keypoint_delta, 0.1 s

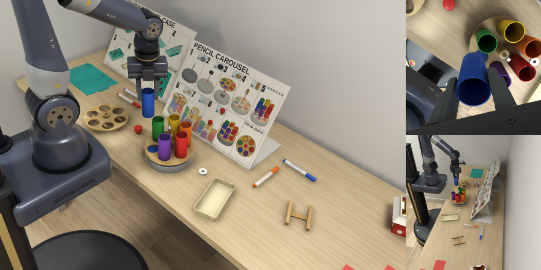R -117 670 994, 0 100 0, 98 0 18, 38. Base. Camera 907, 5 63 77, 100 -7 0

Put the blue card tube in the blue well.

R514535479506500499497499497 B500500500
